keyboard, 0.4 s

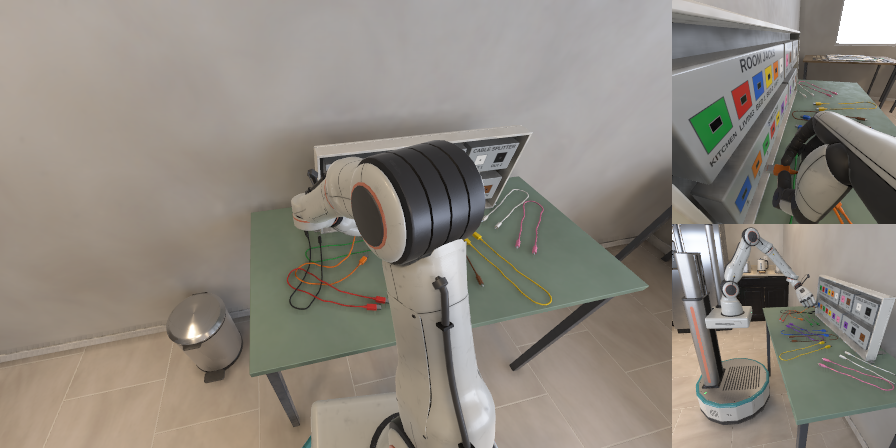R 55 633 673, -6 82 57, 99 -2 14, 0, tips 22 52 154, 26 82 157, 9 64 89, -14 61 80, -31 59 72. Base. Camera 731, 0 70 72, 100 0 0

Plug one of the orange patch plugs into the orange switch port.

> a3 r2 w13 e4
